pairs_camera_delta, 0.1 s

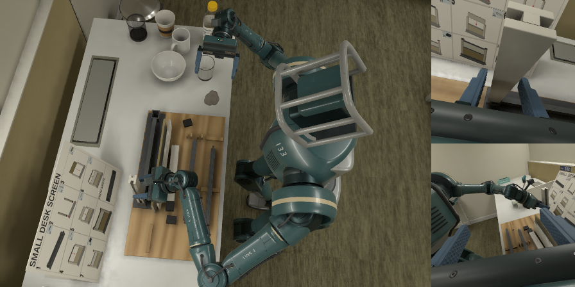R -2 -235 1254, -17 94 -30, -99 -16 6, 110. L -262 152 1297, -81 19 56, 8 -91 42, 50. Base. Camera 1443, 4 -41 -91

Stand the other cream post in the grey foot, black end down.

R: position x=-15 y=+27 z=-2 rotation rx=+0.7 ry=+17.7 rz=-4.4 grip=-40 | L: position x=+17 y=-2 z=-11 rotation rx=+0.0 ry=+0.4 rz=-0.2
